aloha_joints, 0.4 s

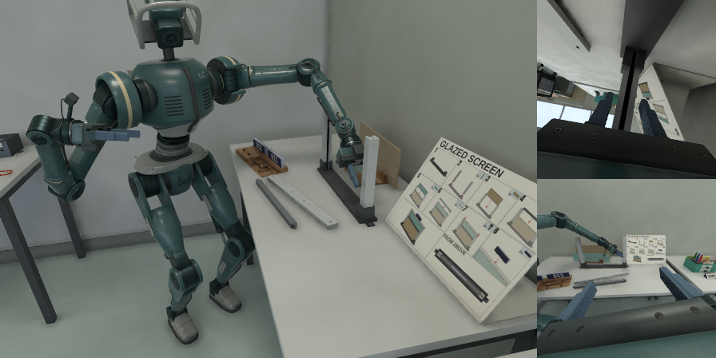R joints -15 33 58 137 -61 80 -46, 301 -291 336, 60 79 -14, 79 -55 25, 110. L joints 98 45 -130 76 -15 7 116, 666 256 120, 69 -44 -58, 54 84 0, 46. Torso joints 351. Base. Camera 1193 -617 608, -67 60 -43, 68 73 -5
[1.703, 0.783, -2.271, 1.324, -0.258, 0.130, 2.025, 0.41, -0.264, 0.577, 1.016, 2.395, -1.070, 1.400, -0.809, 1.00, 0.351, 0.000, 0.000, 0.000]

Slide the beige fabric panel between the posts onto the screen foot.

[1.807, 0.855, -2.346, 1.386, -0.403, 0.200, 1.867, 0.32, -0.264, 0.576, 1.016, 2.395, -1.071, 1.400, -0.809, 1.00, 0.350, 0.000, 0.000, 0.000]
